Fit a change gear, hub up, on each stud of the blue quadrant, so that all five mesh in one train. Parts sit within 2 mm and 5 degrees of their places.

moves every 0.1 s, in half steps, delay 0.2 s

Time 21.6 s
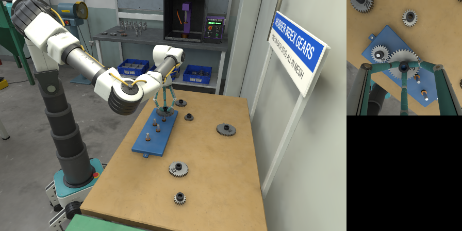C533 R491647489502600499505499400021t500481699i514509699m487508699e460583406

hold
hold
R498502500502498500500
R496510498504498498500
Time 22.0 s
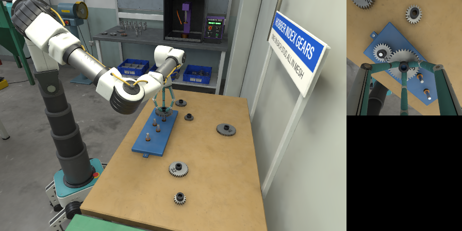C533 R490648490500600498506498400021t500481699i514509699m487508699e461583408

R496518496504498498500
R496518498
R498518500
R496518500
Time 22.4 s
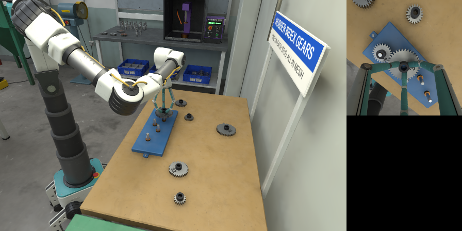C533 R490650490501600500506499400021t500481699i514509699m487508699e460584406

R496520500
R496520500
R498518500
R498516500i474480486m524484488
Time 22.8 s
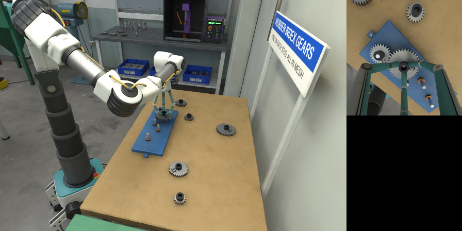C533 R490655490501600500507500400021t500481699i514509699m487508699e459585406

R498510500
hold
hold
hold
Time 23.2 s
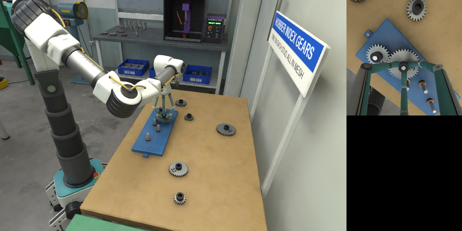C533 R490659490501600500507500400021t500481699i514509699m487507699e458586406

R496498500t500517494i481484490m518488492
Rt500506499i493495498m506496498
R496498500t500499500i501500500m499500500
R496494500t500499500i501501500m499501500
R496470500t500499500i501501500m499501500
R498444496500500498500t500498500i501501500m498501500
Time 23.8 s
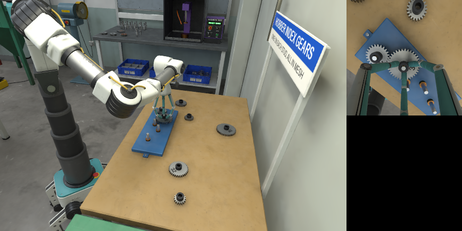C533 R490659490501600500507500400025t500479699i516510699m485508699e458587406

R499426476505502487500t500494500i505503500m494503500
R502430447509502477500t500490500i510505500m489506500e480460414
R503448415513504468500t500493500m490506500
R506470391512506464500
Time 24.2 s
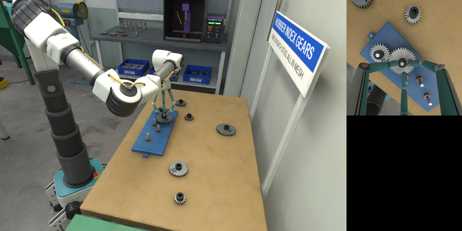C533 R490650488505600502506501400034t500474699i520512699m481511699e459584404

R509484378508506463500
R510492374502506466500
R512494374497506472500i501500500
R514496374492508483500
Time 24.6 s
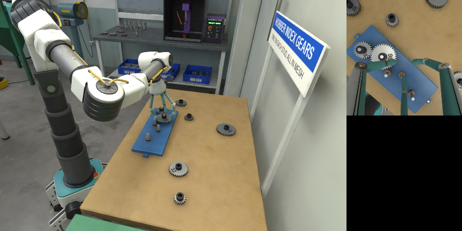C533 R494645468527596507504507400049t500469699i527515699m473515699e451572381

R516496373489508491500
R518496371489510495500
R518496371490510497500
R518496369490510499500
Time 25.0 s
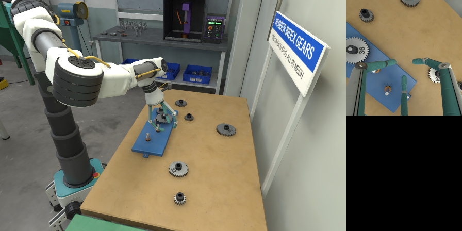C533 R497645445538593502500502400050t500469699i527515699m473516699e444551365

R518498369490508499500
R520498369490508499500
R520498369490508499500
R518498371490510501500
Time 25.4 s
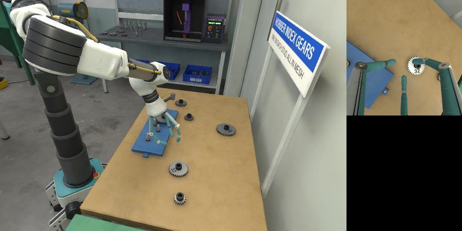C533 R501645421539592494494496400050t500469699i527515699m473516699e439529360

R518500373493508507500
R518504375496508515500
R521510379503506524500
R523518385509506529500e498510496
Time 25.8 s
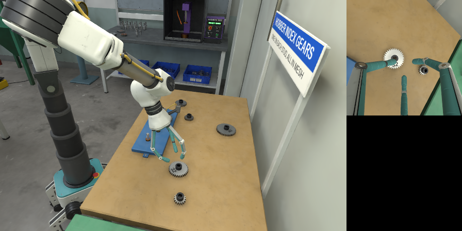C533 R505645397536593487489491401050t500469699i527515699m473516699e436515360

R525530395516506532500
R522544409518506532500
R517560434518502532500
R512566460516500532500
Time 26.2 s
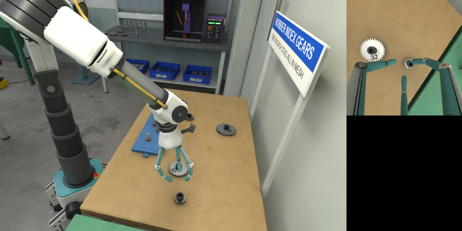C533 R508650377518598491486494401050t500469699i527515699m473516699e435513360

R504548483511500523500
R500522496
hold
hold
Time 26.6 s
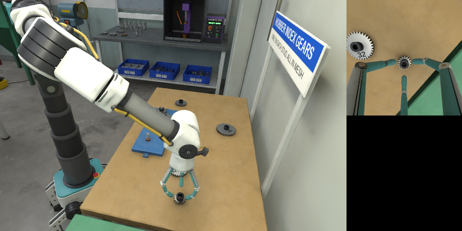C533 R509661370500600500486500401050t500469699i527515699m473516699e438531359

hold
R496508500t500502500i498499500m502499500
R496520500498500498500t500504500i496498500m504498500
R496528500
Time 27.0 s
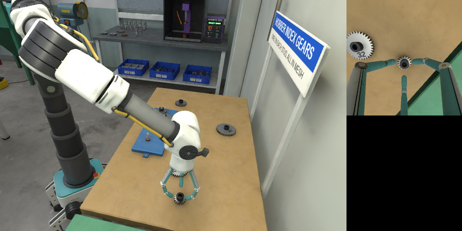C533 R509661370500600500486500401050t500469699i527515699m473516699e438532360

R498526502t500504500i496498500m504498500
R498516502t500504500i496498500m504498500
Rt500504500
Rt500504500i496498500m503498500
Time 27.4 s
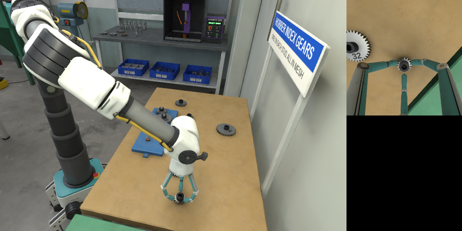C533 R509666370500600499486499401039t500474699i522513699m478513699e439535360

Rt500504500m503498500
Rt500504500i497498500m503498500
Rt500504500i497498500m503498500
Rt500499500i497498500m503498500
